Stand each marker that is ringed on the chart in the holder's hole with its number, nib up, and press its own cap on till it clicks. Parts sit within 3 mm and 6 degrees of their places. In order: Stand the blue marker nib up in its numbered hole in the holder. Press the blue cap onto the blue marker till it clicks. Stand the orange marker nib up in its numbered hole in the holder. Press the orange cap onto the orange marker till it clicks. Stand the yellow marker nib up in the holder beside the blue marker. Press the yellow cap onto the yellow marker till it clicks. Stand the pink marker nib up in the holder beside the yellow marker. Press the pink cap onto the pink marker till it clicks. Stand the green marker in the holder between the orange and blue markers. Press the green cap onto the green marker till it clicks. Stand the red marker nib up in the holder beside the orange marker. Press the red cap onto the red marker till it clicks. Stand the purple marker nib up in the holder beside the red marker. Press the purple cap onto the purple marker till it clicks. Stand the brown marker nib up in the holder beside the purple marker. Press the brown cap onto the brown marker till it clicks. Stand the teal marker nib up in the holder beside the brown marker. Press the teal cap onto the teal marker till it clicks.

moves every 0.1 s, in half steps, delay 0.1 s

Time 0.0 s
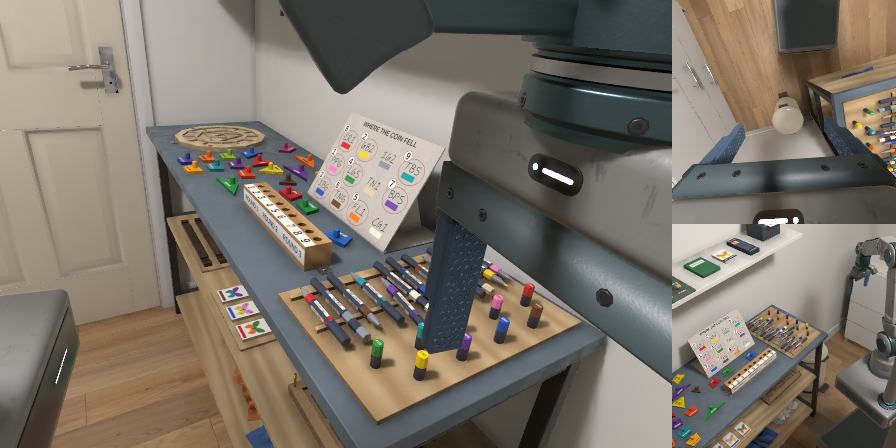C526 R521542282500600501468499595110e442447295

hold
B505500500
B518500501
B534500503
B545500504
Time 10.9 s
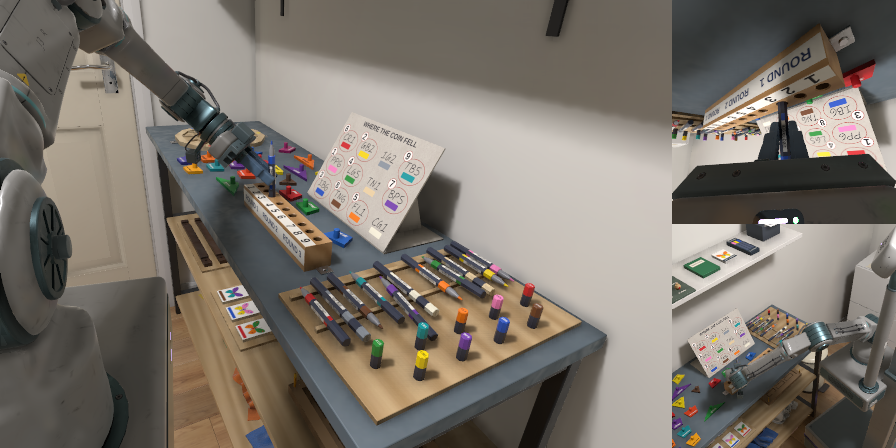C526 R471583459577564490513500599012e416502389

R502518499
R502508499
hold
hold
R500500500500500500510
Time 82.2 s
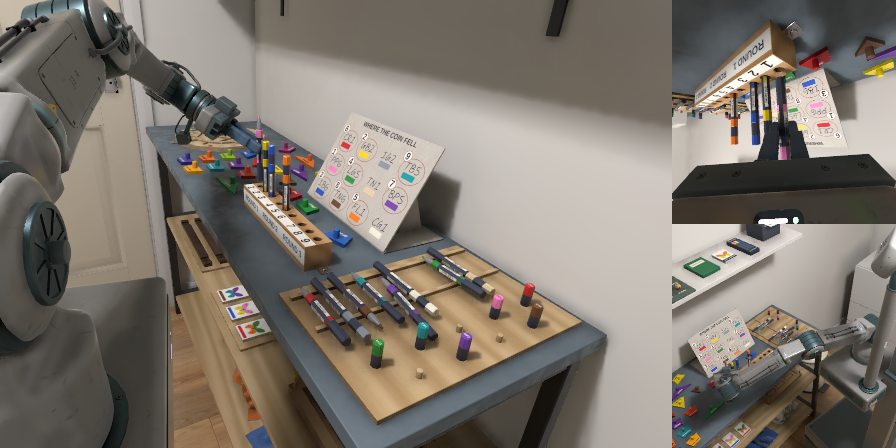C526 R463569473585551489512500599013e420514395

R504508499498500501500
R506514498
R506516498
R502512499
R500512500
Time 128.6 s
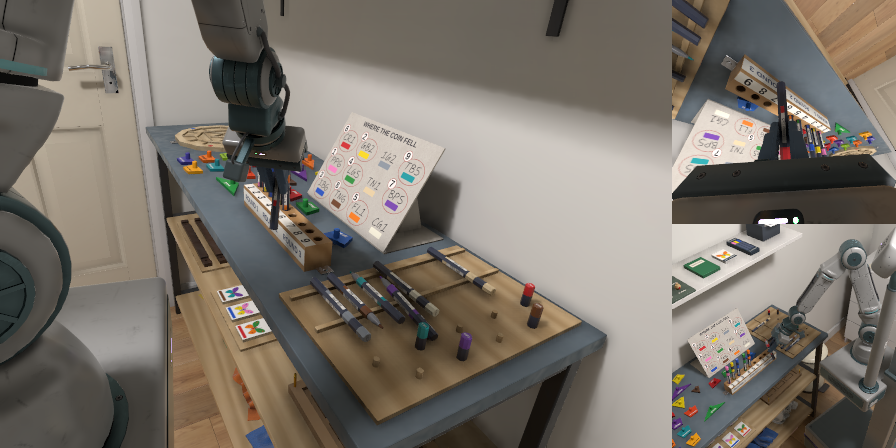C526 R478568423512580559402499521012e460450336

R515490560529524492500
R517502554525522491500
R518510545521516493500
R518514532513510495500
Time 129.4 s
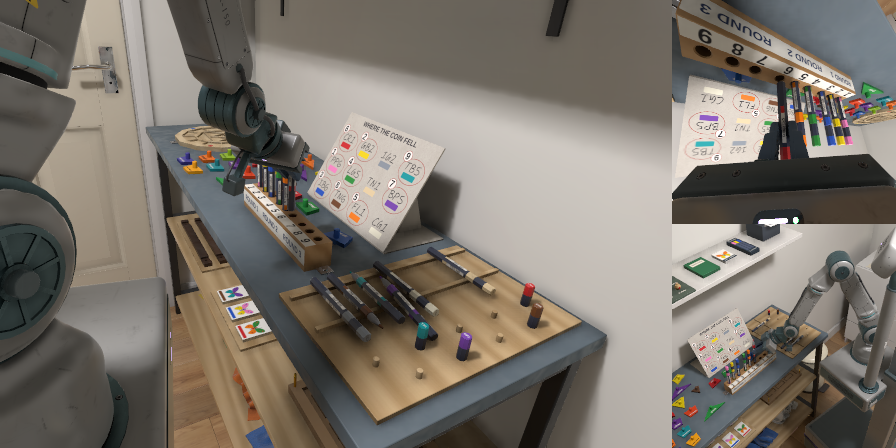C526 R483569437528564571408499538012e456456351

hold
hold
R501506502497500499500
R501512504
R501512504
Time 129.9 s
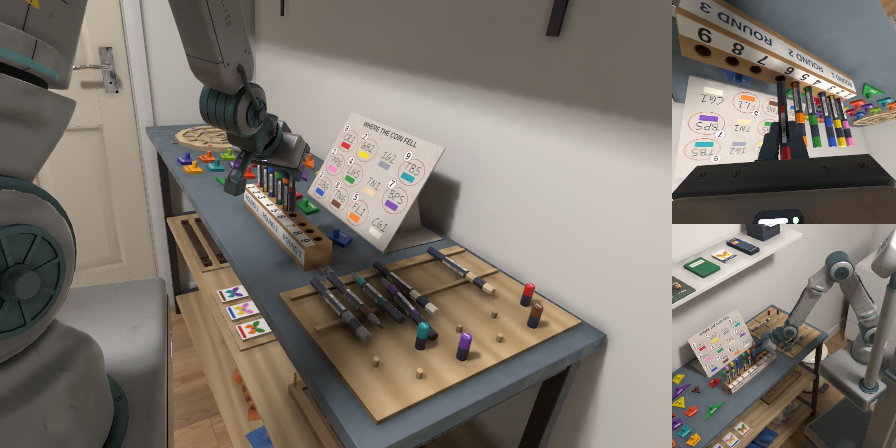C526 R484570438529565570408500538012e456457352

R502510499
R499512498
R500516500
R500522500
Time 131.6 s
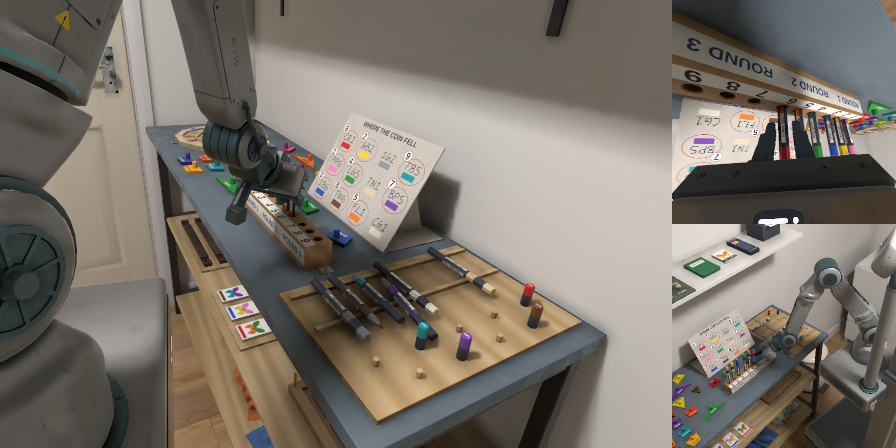C526 R483582438529565570408500538021e459463361

R498494494
R495482485
R491464474
R486448465
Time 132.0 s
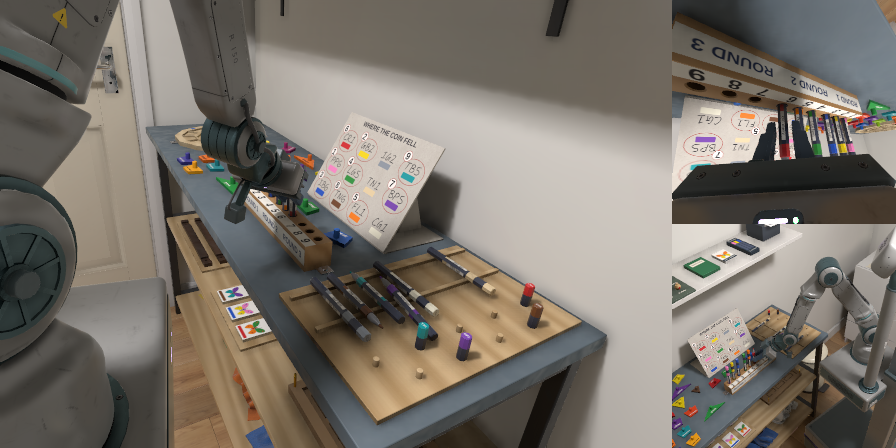C526 R483579436529566570408500538021e458460357

R486456467
R494478483
hold
R501500502
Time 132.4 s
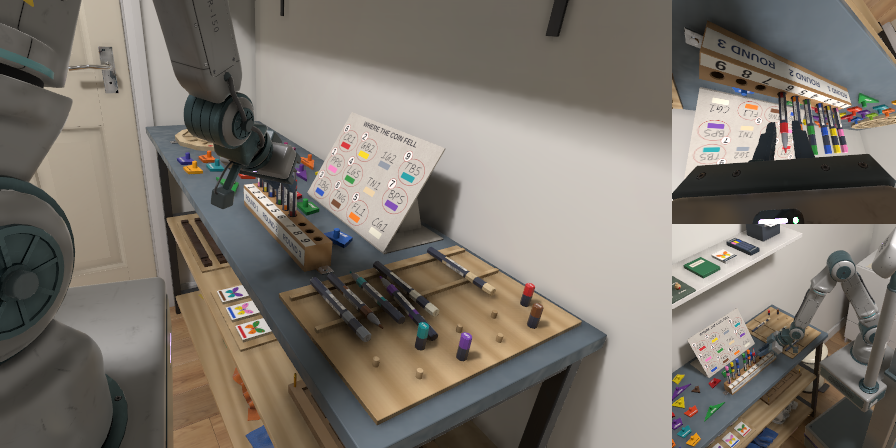C526 R481572431529566570407500538021e455455350

hold
R511500494500502500505
R533502486498504501500
R562506476492508503500
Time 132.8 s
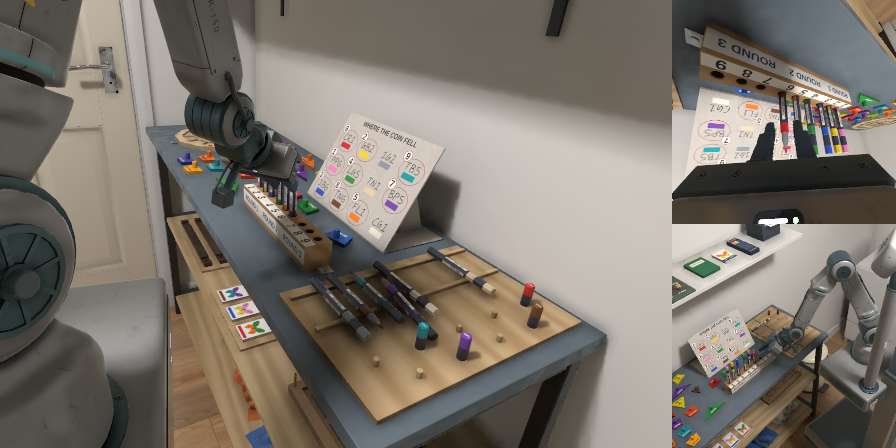C526 R482572430529566569408500539026e456455349

R585508466487514507500
R600508459484518510500
R604508457484518510500
R604510457482520510500
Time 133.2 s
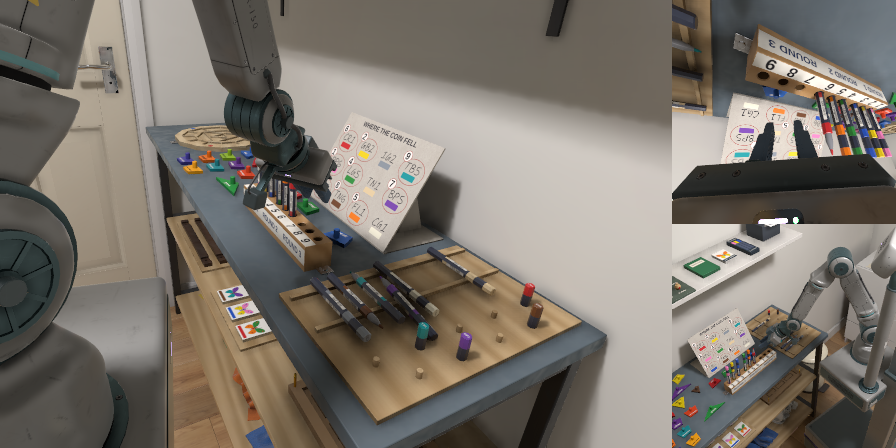C526 R501574423533573560413499549026e464455346

R603510455482520510500
R601508456484520510500
R603510455485520512500
R602510458485520512500
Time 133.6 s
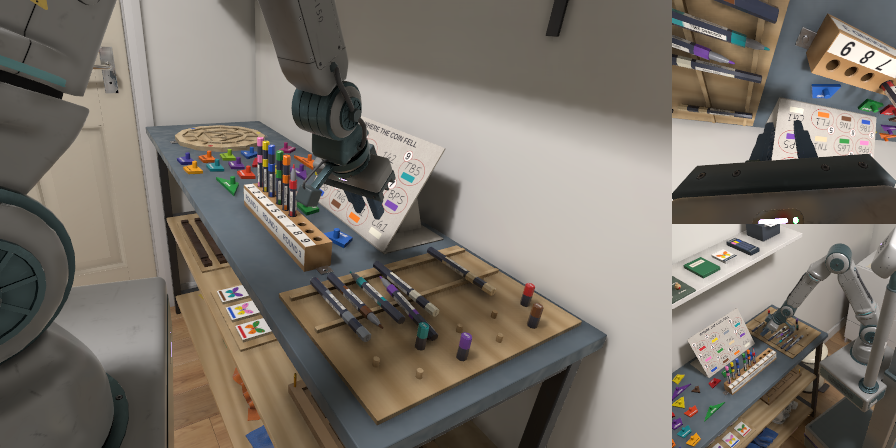C526 R523576414534582545421499561026e474457344

R602508458485520512500
R599508457486520514500
R601508456486520514500
R601508456486520514500
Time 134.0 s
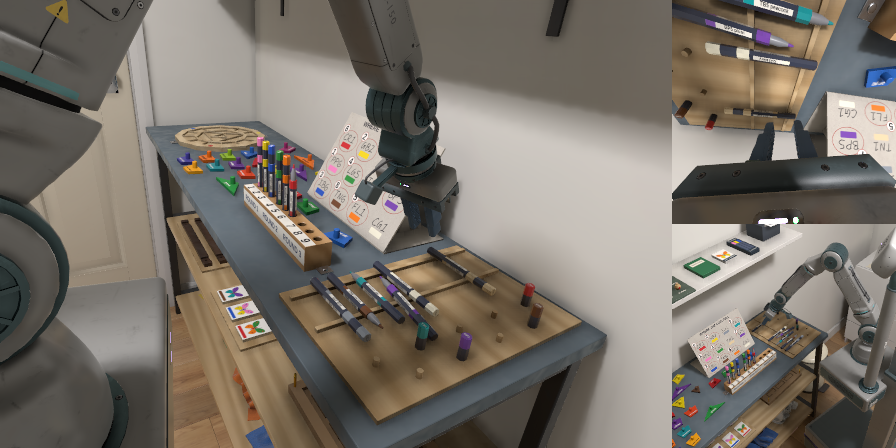C526 R545578404531590531431499572026e484462344

R597508457488520515500
R597508457488520515500
R599510457488518515500
R587518465490516514500
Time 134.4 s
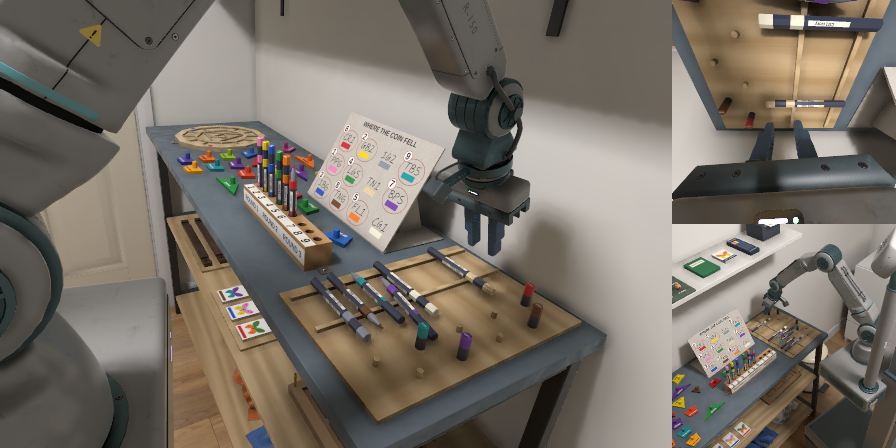C526 R567580395524595518442499581026e497471346

R569532472493514511500
R542536481496510508500
R518530491497506503500
R504518499
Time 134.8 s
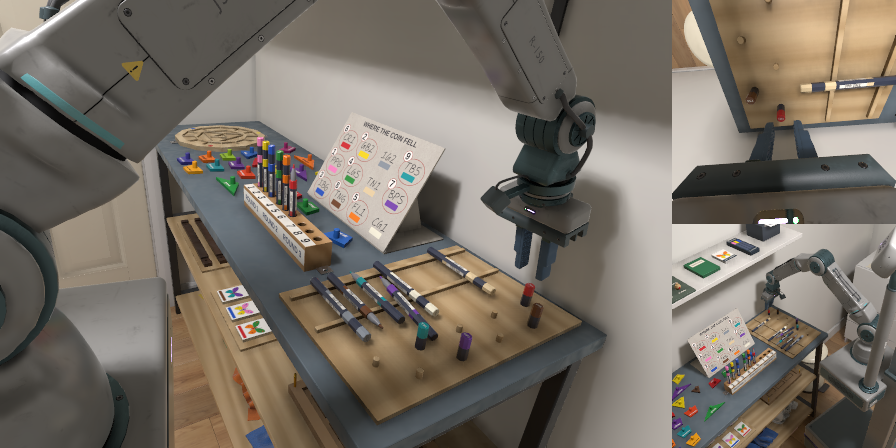C526 R579586390517598512450498586026e505480347

R499510503500500500500
hold
hold
R502500499
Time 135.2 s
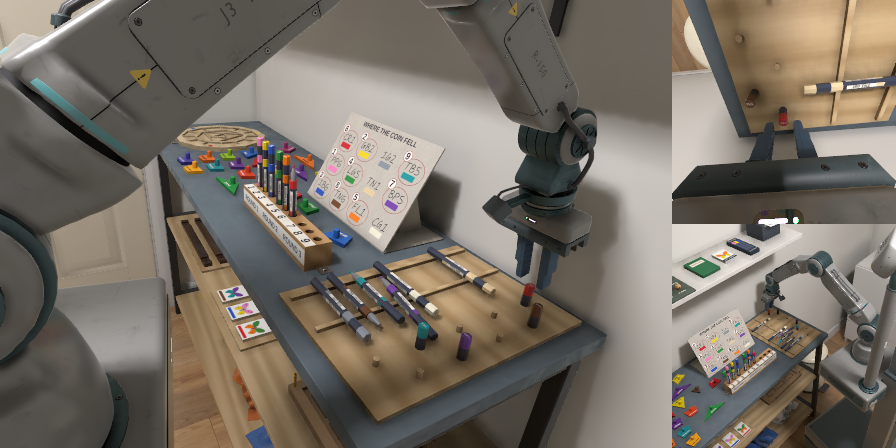C526 R580588390517598511450499587026e506481348

hold
hold
R500512500
R500526500
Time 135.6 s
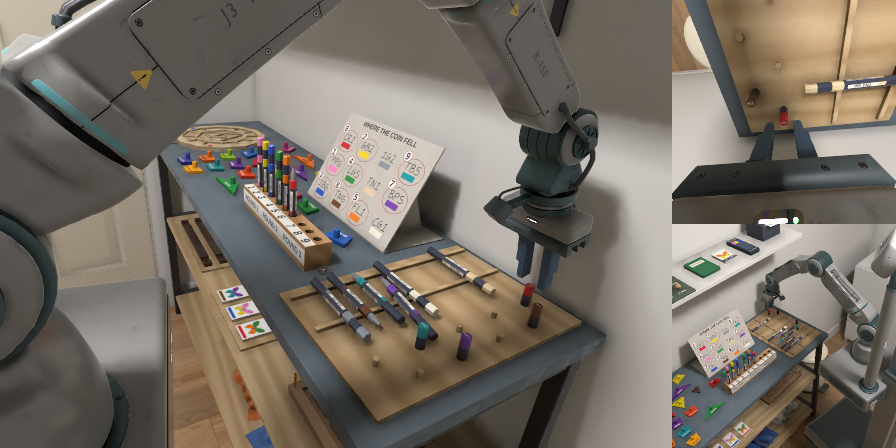C526 R580589390517598511450499587026e506482348

R500530500
R500524500
R500516500
R500512500
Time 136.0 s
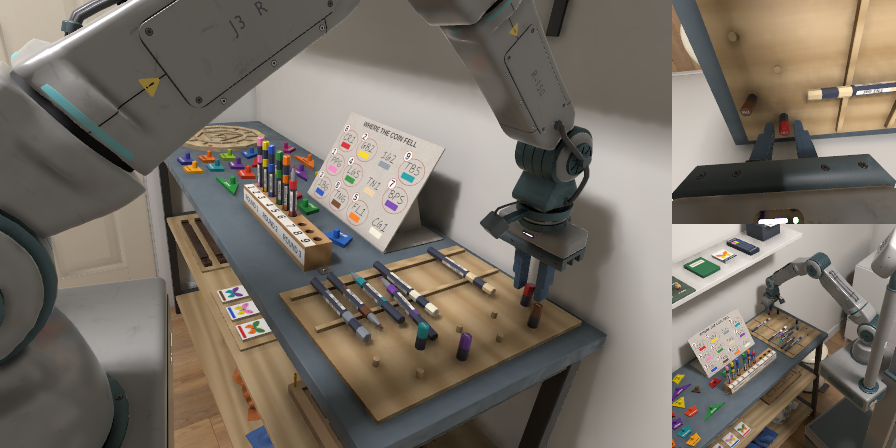C526 R580595390517598511450499587026e508484349

hold
hold
R500498500502500499474
hold
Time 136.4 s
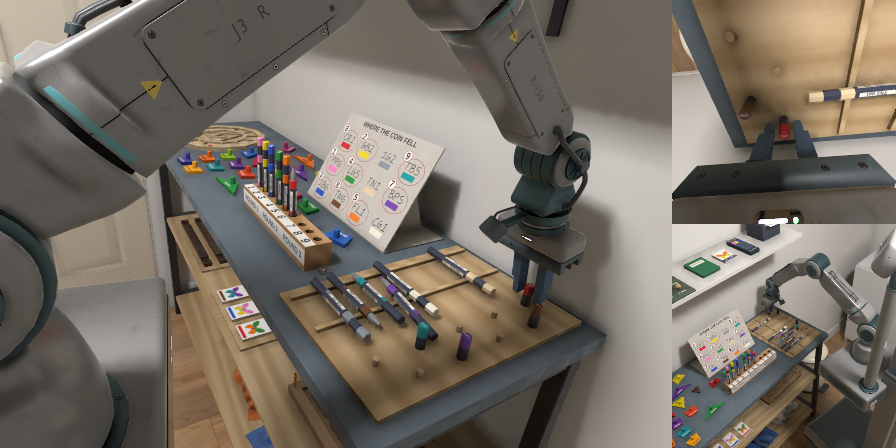C526 R580595390517598512450498587014e508485349

R500500500
hold
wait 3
R500478500
R494454502
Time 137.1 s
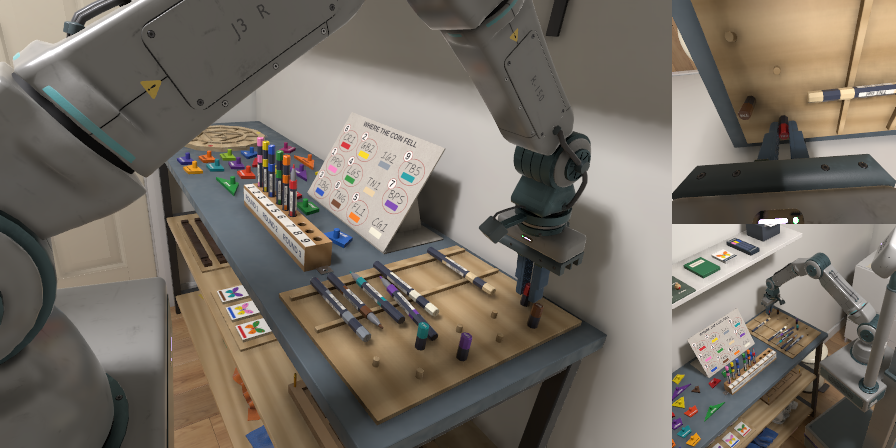C526 R580595390517598512450498587013e508484348

R467442514
R438444530
R417450542
R410460544498500501500
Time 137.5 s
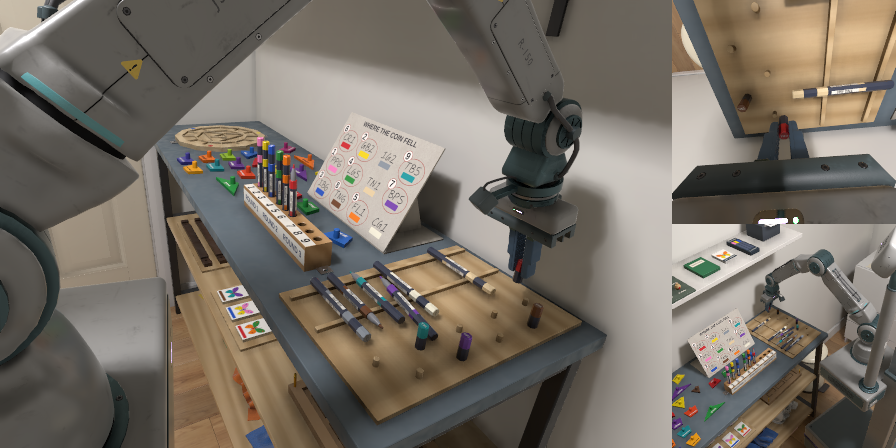C526 R571583395518598512450498587013e497474349

R410464544
R410466546
R410466544
R410466544
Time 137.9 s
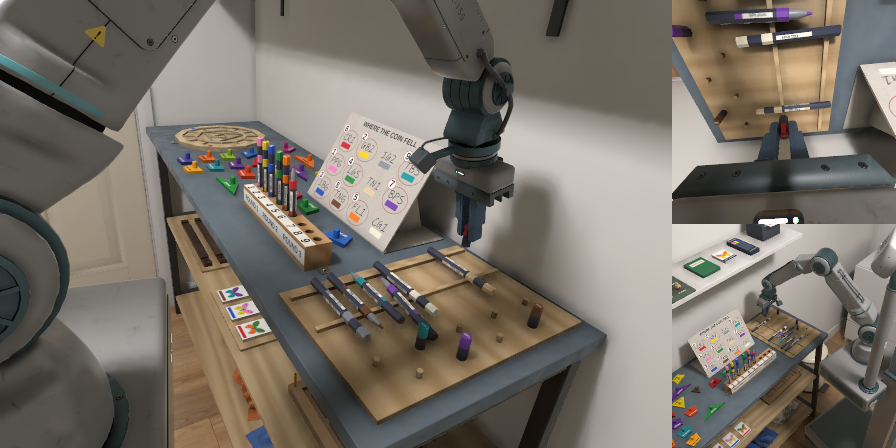C526 R551575404518598511450499586013e484466352

R410464544
R408464545
R408464545
R410466544
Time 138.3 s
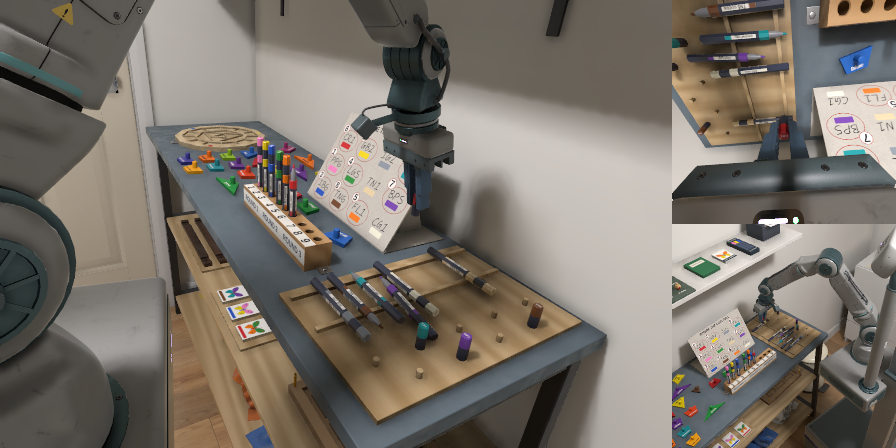C526 R531568414517598511450499587013e471461352

R410466546
R408464547
R408464545
R408466547
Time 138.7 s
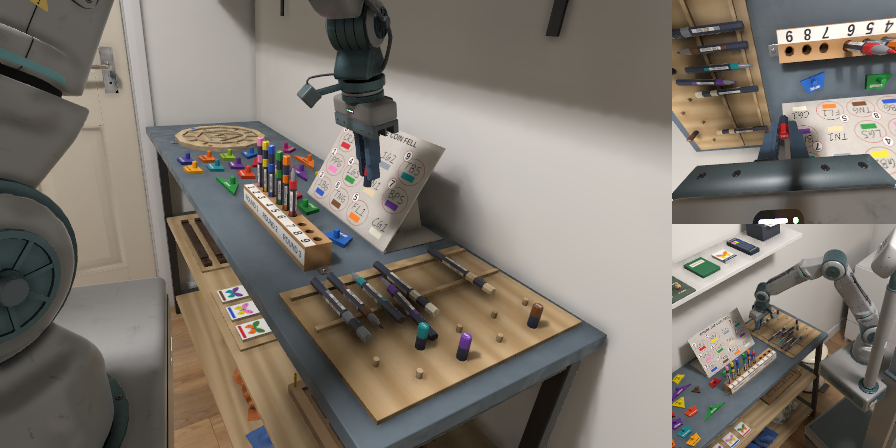C526 R511560424517598511450499586013e460458352

R410468546
R410474544
R420488539
R437506533
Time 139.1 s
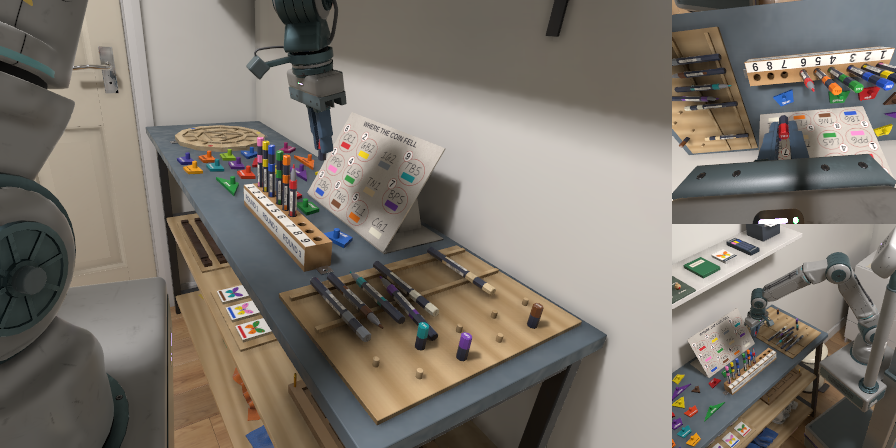C526 R492554434517598511450499586013e452457354

R459514523
R477514512
R489508504
R496504501
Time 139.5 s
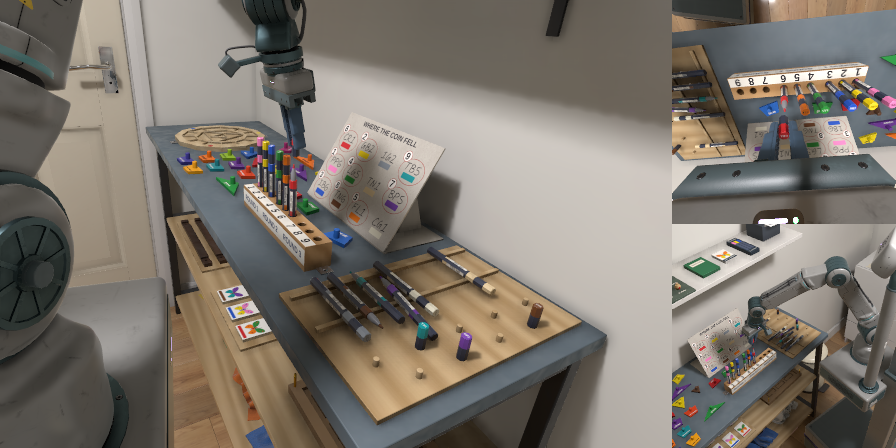C526 R484556438517598511450499586013e450459356

hold
R500500500
hold
hold
R502510499
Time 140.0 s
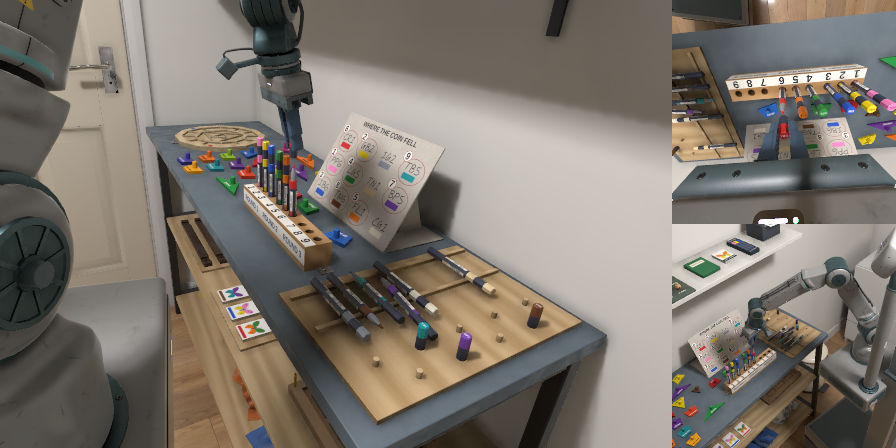C526 R483557438517598511450499586013e450459356

R501518497
R502524499
R500526500
R500528500
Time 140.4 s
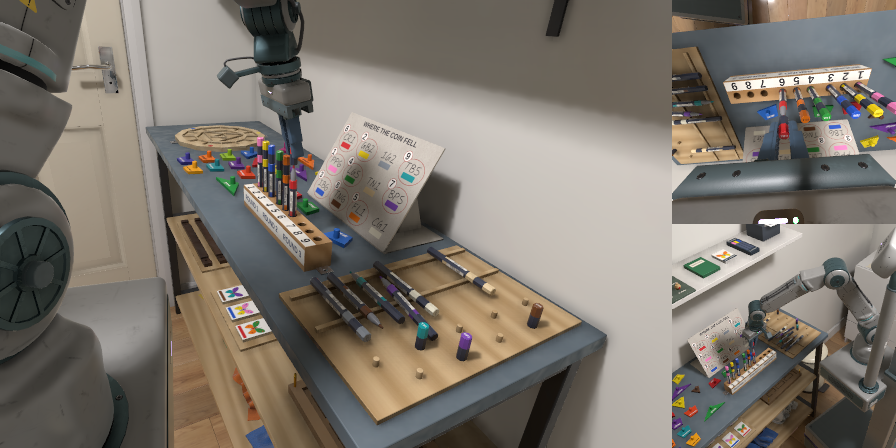C526 R484561438517598511450499586013e451460358

R500528500
R499526498
R500524500
R500518500
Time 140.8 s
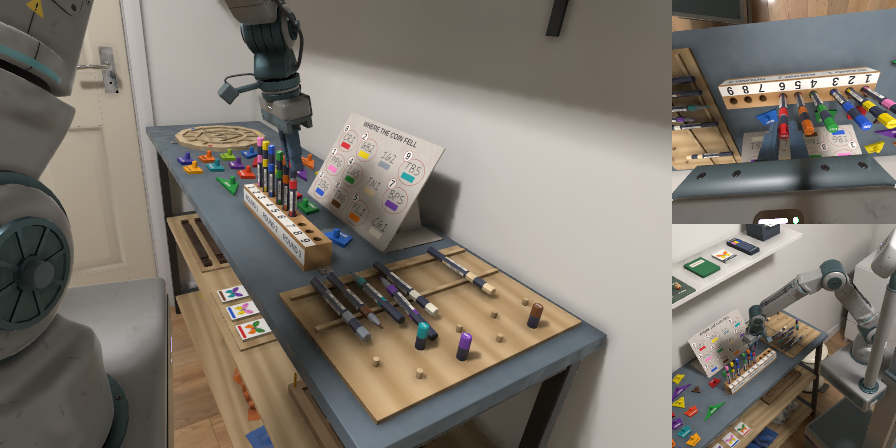C526 R483567438517598511450499586013e451462361

R500514500
R499514498
R500512500
R500498500499500503500
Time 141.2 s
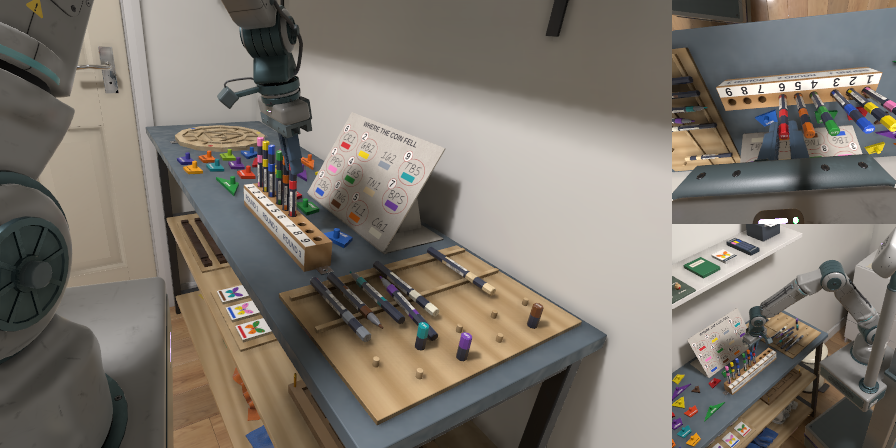C526 R483567438518598511450499586013e451462361

R502486499
R502482499
R499488498
hold
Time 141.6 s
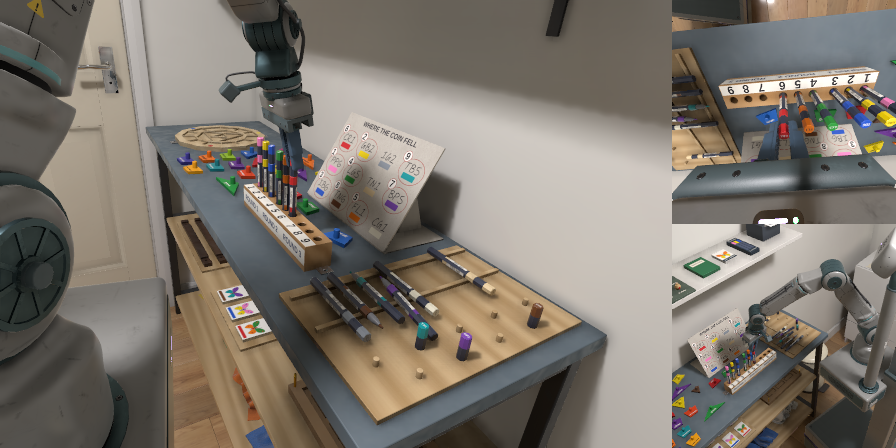C526 R484565438517598511450499586013e451461360

hold
hold
R500508500
R500514500
R500512500
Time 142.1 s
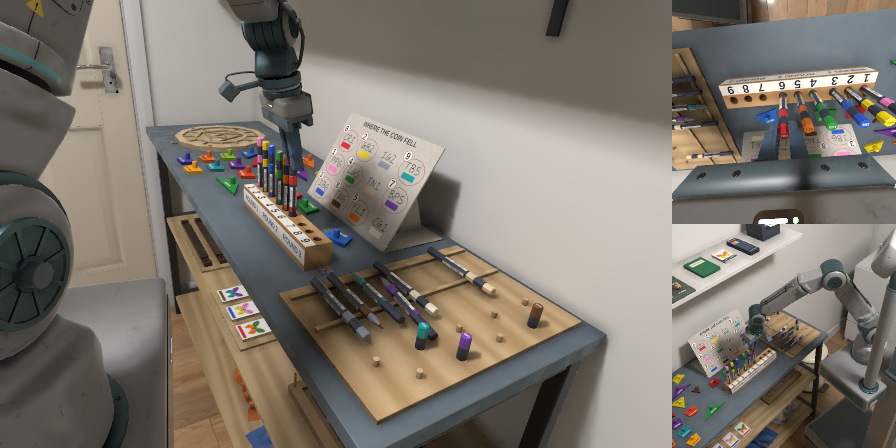C526 R484566438517598511450499586013e451462360

R499506498500500500510
R499502498500500500508
R500498500
R500488500
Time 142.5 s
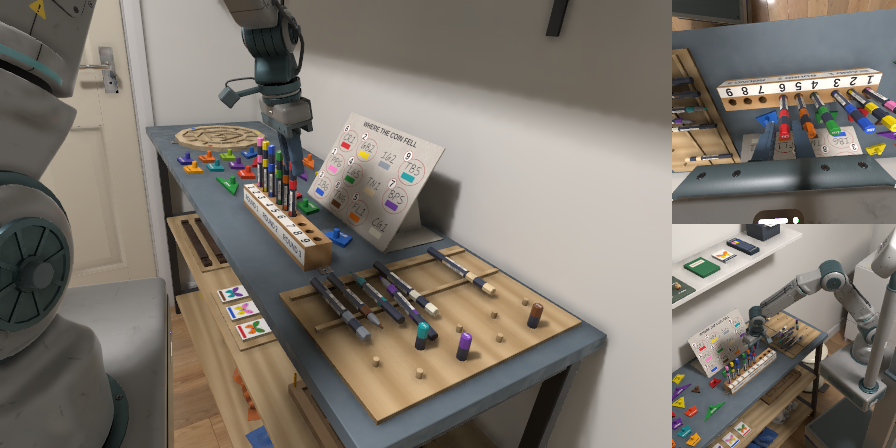C526 R484567438517598511450499586021e451462361

R500474500
R499460498
R500454500
R502468499
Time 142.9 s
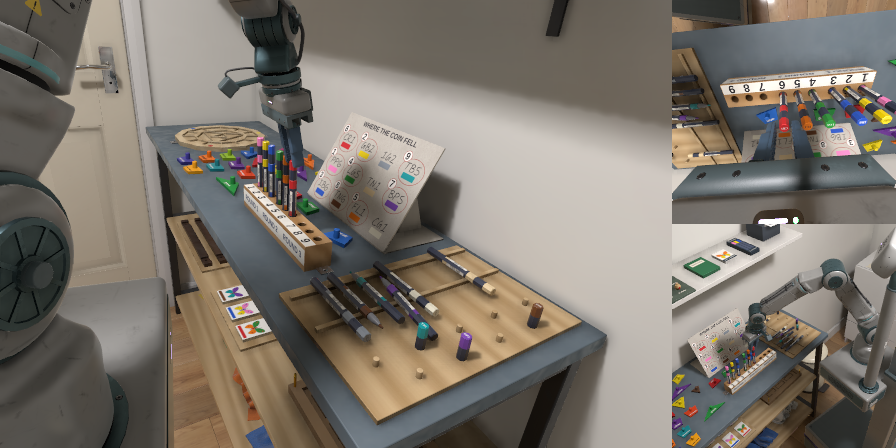C526 R483561438517598511450499586021e451459358

hold
R500500500
hold
hold
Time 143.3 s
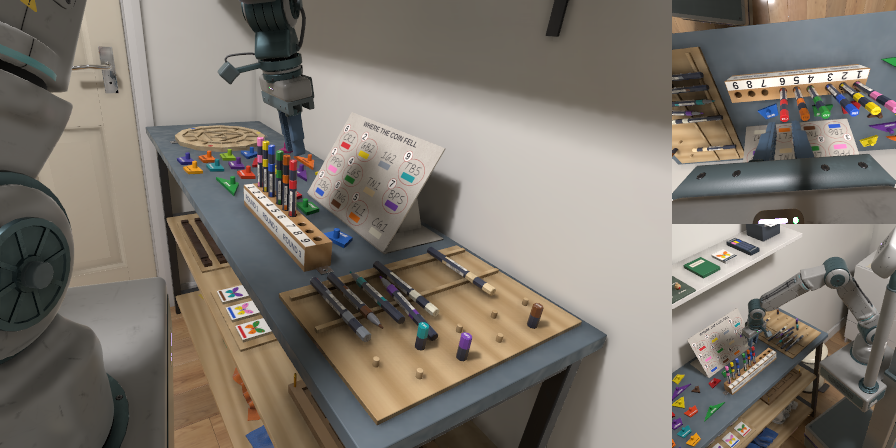C526 R484558438517598511450499586021e451459357

hold
R514502485499496503496
R525504468496488506500
R532506457493478509500
R533508455491472512500
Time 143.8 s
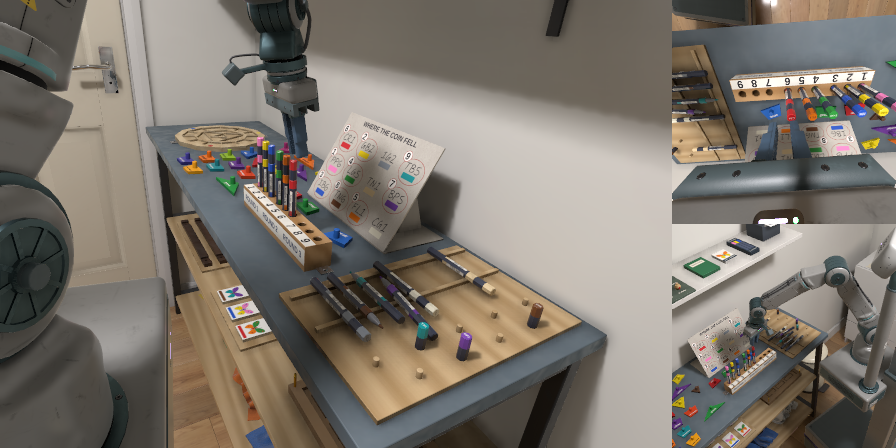C526 R487559433513599509444499583017e455458354

R533512455490468514500
R533516455488466513500
R533518455486466514500
R531518455485468512500
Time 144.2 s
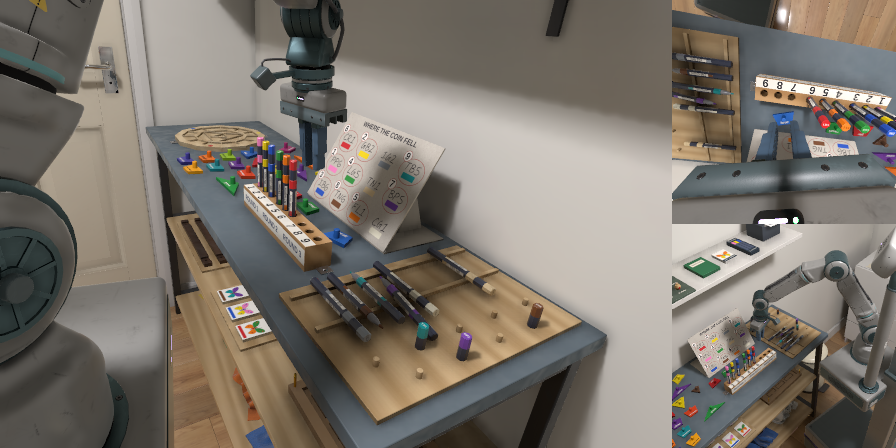C526 R494562424502600504426499567017e463458352

R533518455484468510500e525510506
R531520455484468510500
R532522457484468510500
R533524456484466508500
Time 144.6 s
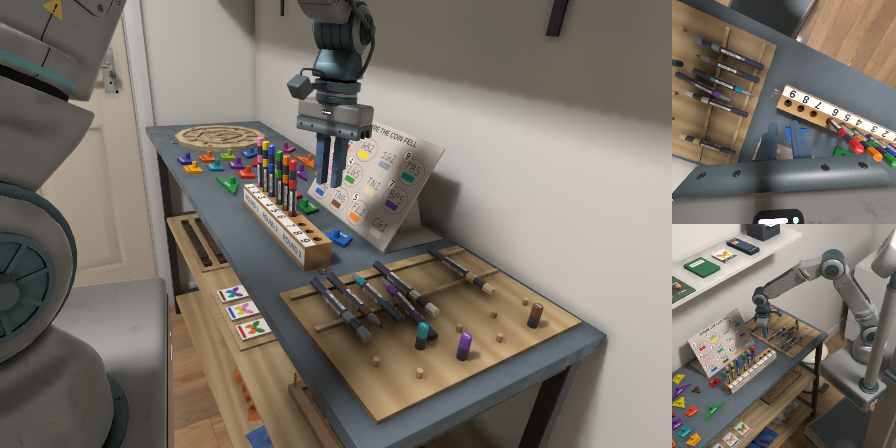C526 R501566414495600492412499548017e469461353

R535522454483466506500
R535522454483468506500
R535522456482468504500
R535524456482468502500
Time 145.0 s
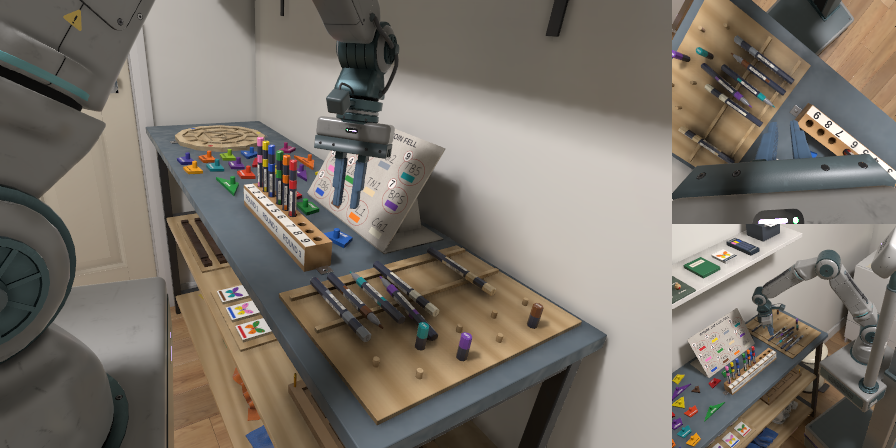C526 R508571404493597479403498524017e475464355

R533522456482468502500
R535522456482468502500
R537522455483468500500
R537522455483466500500
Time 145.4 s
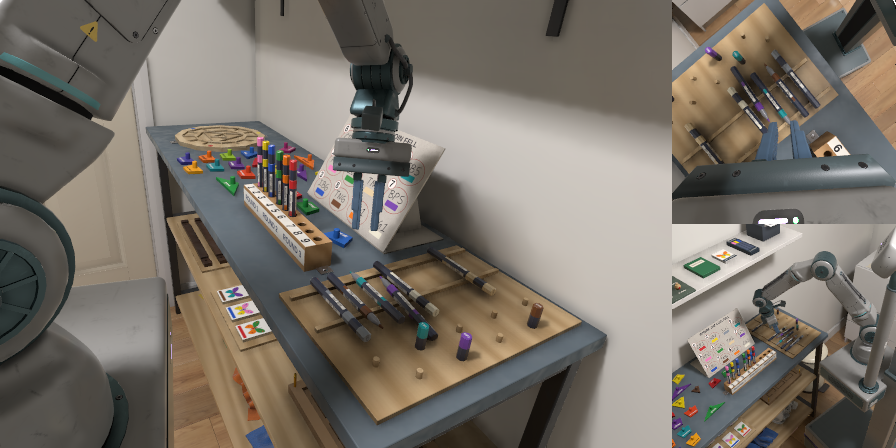C526 R516576395499594465400499500017e479467357

R538518457482466498500
R538518457482468496500
R536522458483468495500
R535526462483468495500
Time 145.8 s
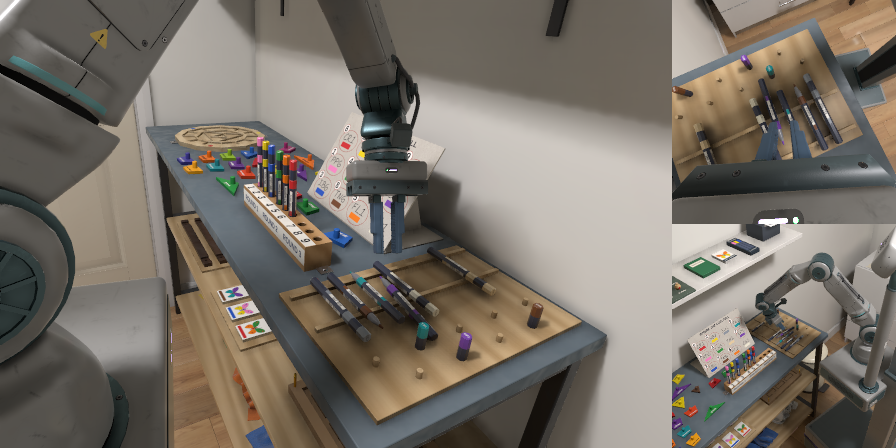C526 R524581385510588454403498475017e480470359

R528530471485472495500
R519534483490476495500
R511530490492486496500
R506524494497494497500
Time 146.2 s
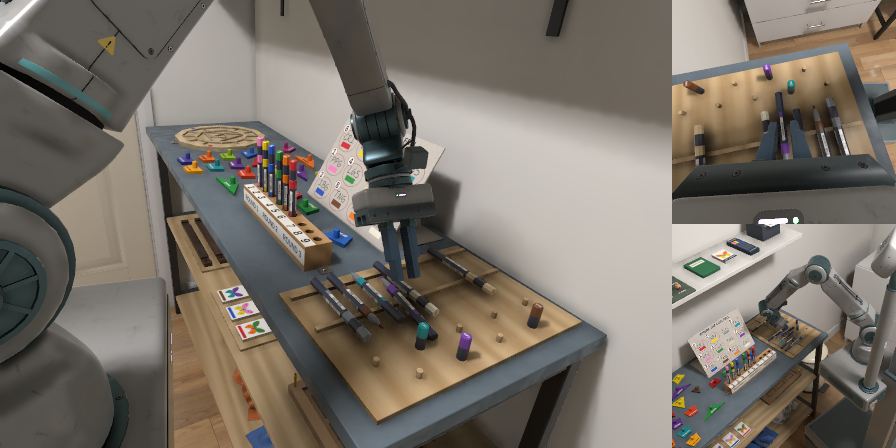C526 R530587380523583449410498457017e481473363

R502516499
R500506500500498500500
hold
hold
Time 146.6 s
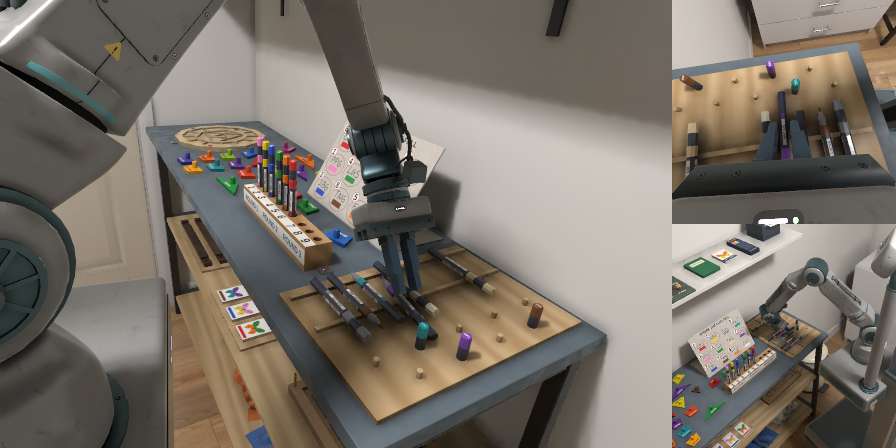C526 R530590379524582449411499455017e482474364

R498514501
R499528503
R499530504
R499524503
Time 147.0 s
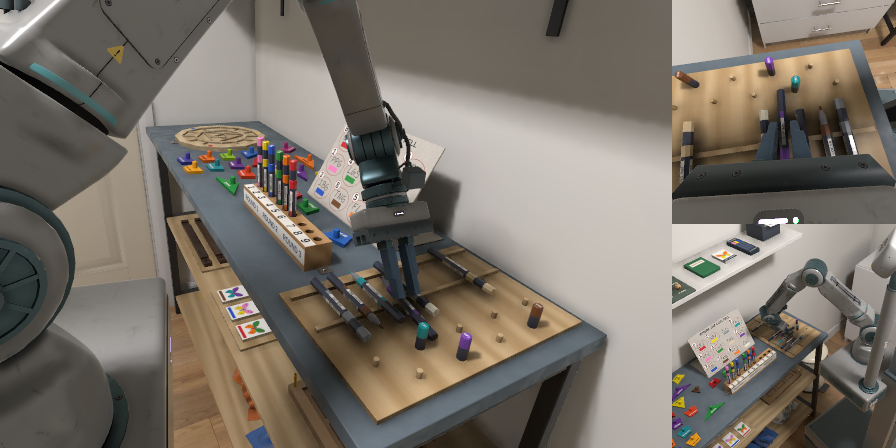C526 R530594380524582449411498455017e483477366

R498516501
R500510500
hold
R500502500
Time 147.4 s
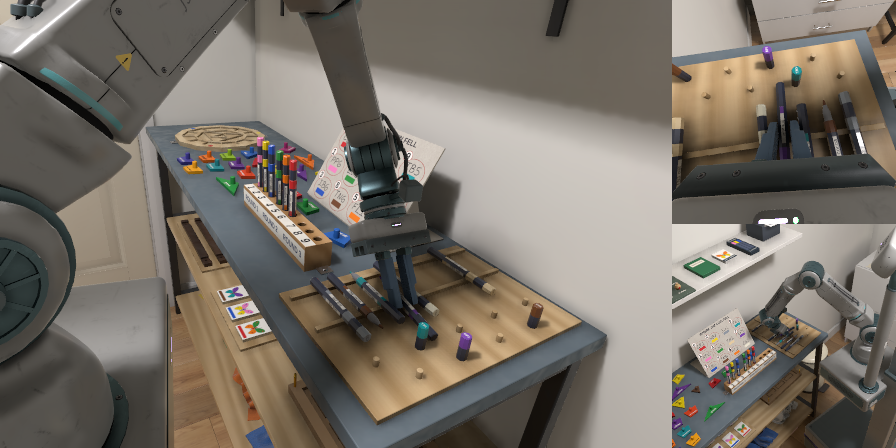C526 R530597380524582449411498455017e483479367

R500500500500498500483
R500500500
hold
hold
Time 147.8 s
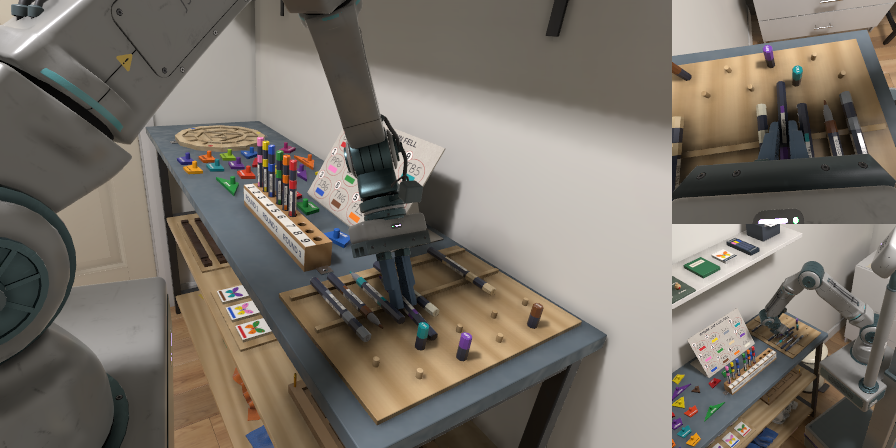C526 R530597380525582449411498454012e483479367

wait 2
R500478500500502500500
R498456501503504501500
R491448505512512504500
R484456514520522508500
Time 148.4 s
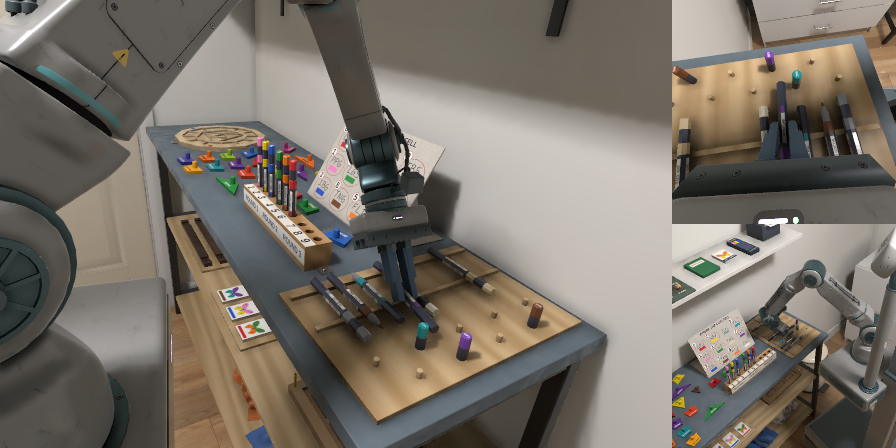C526 R529591380523584450410499457012e482473363

R479464520522526509500
R476472523522526509500
R474476524524526508500
R473476526525526506500
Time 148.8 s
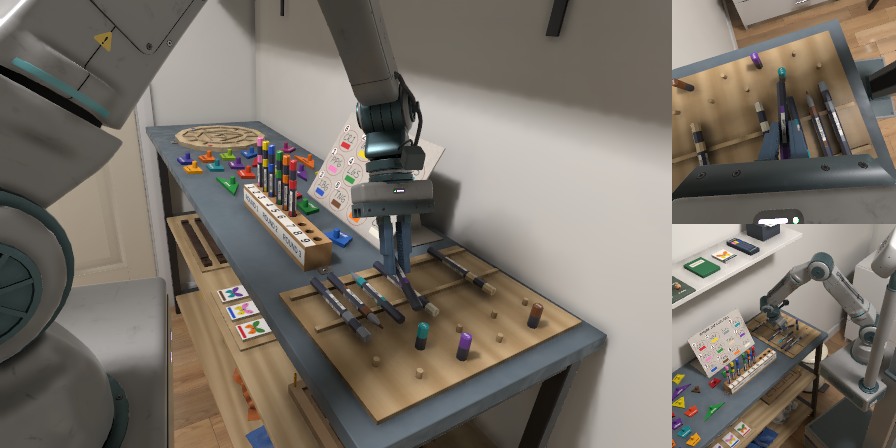C526 R525584385509592462403499474012e482468355

R471478527527524505500
R472480529527524503500
R473480531527524503500
R471480533529524503500
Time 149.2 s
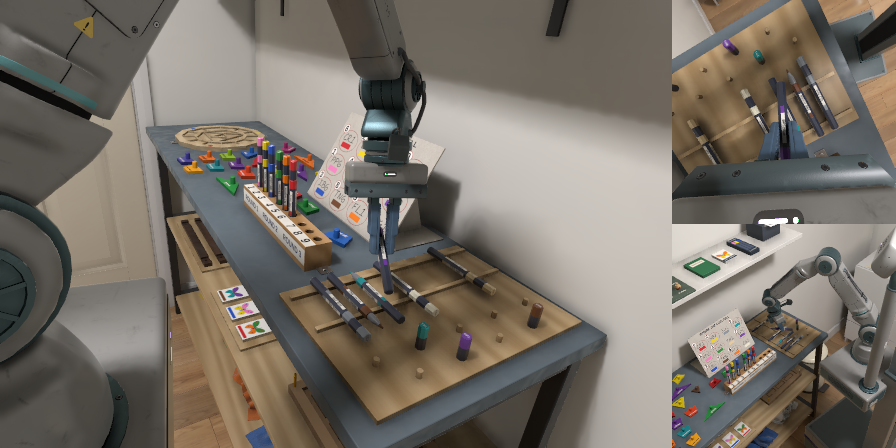C526 R519579391501598480400499492012e480462348

R471480533530522500500
R472480535529522498500
R470480536529522498500
R470480536531520498500
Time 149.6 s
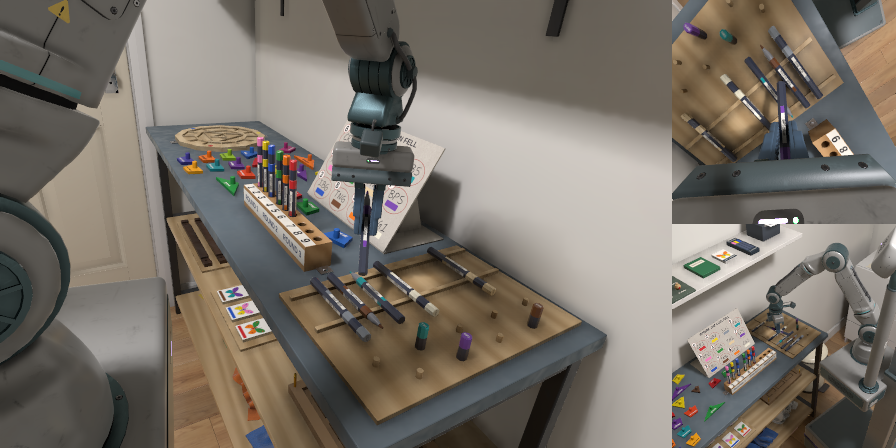C526 R513575399499600501400499510012e475457342

R470480536532518495500
R469478538532516493500
R468478541532516493500
R470476540533514493500
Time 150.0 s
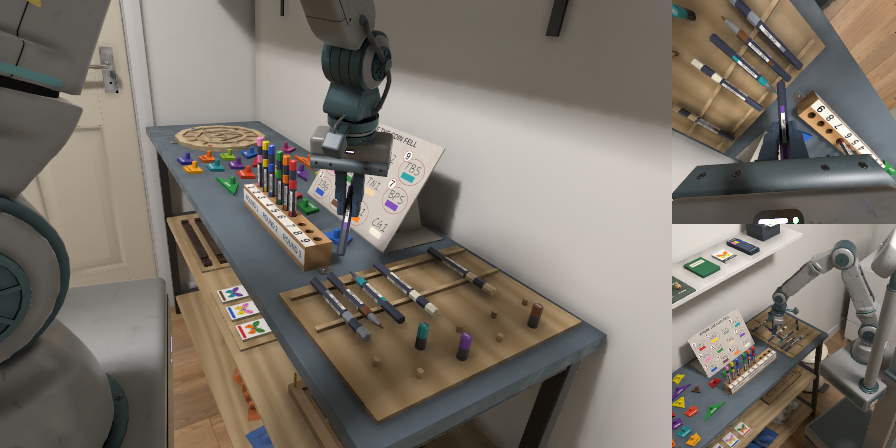C526 R506570407505597524403500523012e470453337

R468476541535512490500
R468476541535510490500
R467478544535510490500
R467480544532508489500
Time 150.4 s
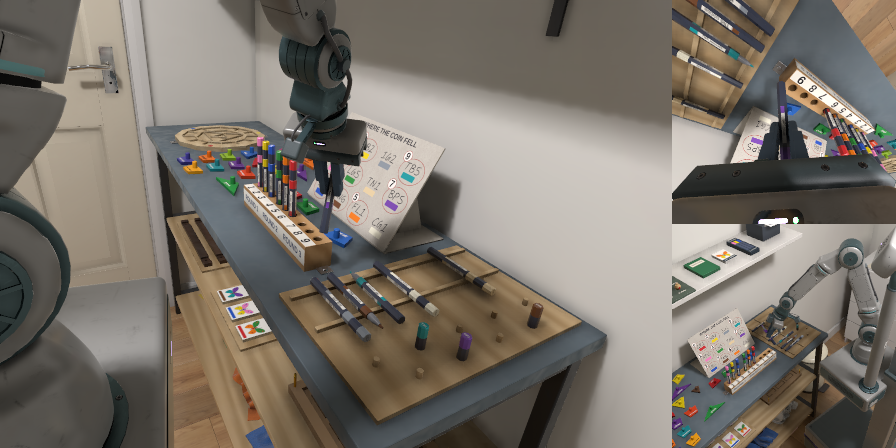C526 R499565416515587547405499532012e465450333

R464490542534506488500
R466502542534506488500
R474514535530506489500
R476520529522502490500
